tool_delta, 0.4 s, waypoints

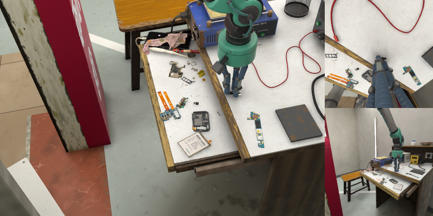R 154 838 770, 0 100 0, 100 0 5, 16. Camera 904, -5 76 65, 100 6 0

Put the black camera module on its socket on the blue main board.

R500500494500500500493
